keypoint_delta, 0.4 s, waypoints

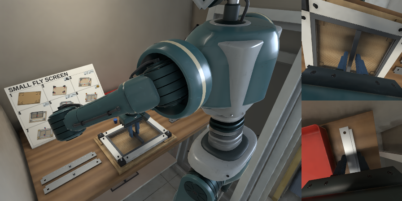R -31 643 1171, -16 97 20, 79 0 61, 33. L -102 616 679, 0 100 0, -79 0 -61, 24. Base. Camera 1479, -2 54 84, 100 4 0

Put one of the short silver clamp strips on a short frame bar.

R499459497508499507494499493 L493473494500500501502500497
